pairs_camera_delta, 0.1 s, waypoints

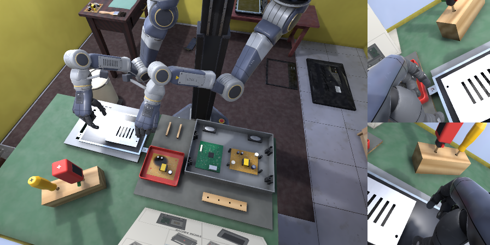R -340 -9 742, 19 54 82, -23 83 -50, 33, tips 15 12 125, 15 77 126, 7 44 75, -10 40 66, -22 40 59. L -162 24 720, -21 46 86, 22 -84 50, 31, tips 15 -15 125, 15 -77 125, 6 -44 74, -10 -40 66, -21 -39 60. Base. Camera 1576, 1 -52 -86

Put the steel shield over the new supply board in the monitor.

R: position x=+0 y=+5 z=+9 grip=-5 thumb thumb_x=+0 thumb_y=+3 thumb_z=+0 index index_x=+0 index_y=+0 index_z=+0 middle middle_x=+0 middle_y=+0 middle_z=-1 ring ring_x=+0 ring_y=+0 ring_z=-1 little little_x=+0 little_y=+0 little_z=+0 | L: position x=+0 y=+5 z=+9 rotation rx=-0.3 ry=+0.2 rz=-0.1 grip=-7 thumb thumb_x=+0 thumb_y=-4 thumb_z=-1 index index_x=+0 index_y=+4 index_z=+0 middle middle_x=-1 middle_y=+0 middle_z=+0 ring ring_x=+0 ring_y=+0 ring_z=-1 little little_x=+0 little_y=+0 little_z=+0 | base forward=+0 left=+0 turn_left=+0.0
